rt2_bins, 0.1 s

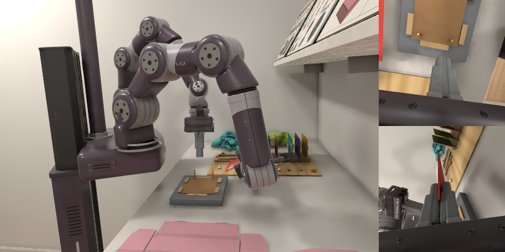R 367 -244 104, 30 94 -15, 35 -26 -90, 6. L 265 -84 100, -11 -23 -97, -91 42 0, 0. Base. Camera 13 -1036 356, 22 96 -16, 97 -24 -6

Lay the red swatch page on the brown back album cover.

0 109 127 127 136 148 127 255 128 128 128 128 128 128 255 128 128 128
